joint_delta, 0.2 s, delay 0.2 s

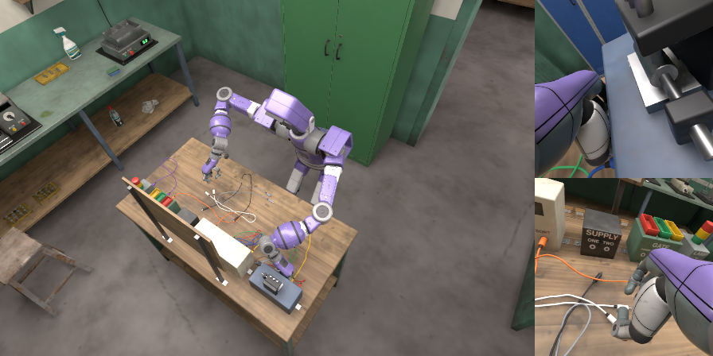R joints 85 97 -74 132 49 -52 82, 421 -351 945, 10 22 -97, 91 -42 0, 11, tips 17 28 106, 17 65 108, 7 44 74, -10 40 66. L joints 97 24 -80 58 41 -100 132, 630 268 851, 15 0 -99, 11 -99 2, 0, tips 3 -40 103, 20 -49 108, 7 -45 63, -11 -43 56. Torso joints 425. Base. Camera 1032 621 2427, -43 -40 -81, -59 80 -8

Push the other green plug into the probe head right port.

R500496501497501497499499t500500500i500500500m500500500r500500500 L500489500470497515490500t517482491i504515487m500500500r500500500 B500500500
